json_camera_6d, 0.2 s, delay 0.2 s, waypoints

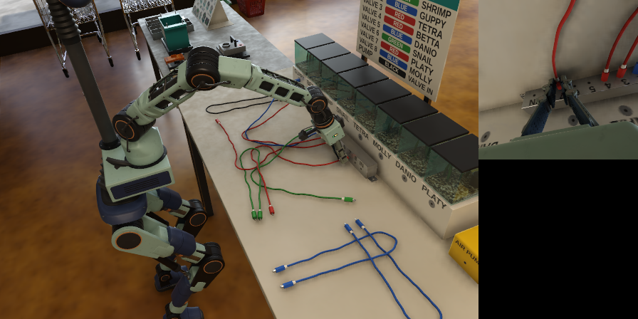R 355 -11 1368, 46 60 65, -34 -56 75, 13. Base. Camera 929, -10 -77 -63
{"arm": {"position": [0.355, -0.011, 1.368], "rotation": [-0.820, 0.570, 0.057, -0.338, -0.563, 0.754], "gripper": 0.013}, "base": [0.000, 0.000, 0.000]}

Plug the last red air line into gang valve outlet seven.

{"arm": {"position": [0.366, -0.016, 1.370], "rotation": [-0.823, 0.563, 0.079, -0.324, -0.578, 0.749], "gripper": 0.000}, "base": [0.000, 0.000, 0.000]}
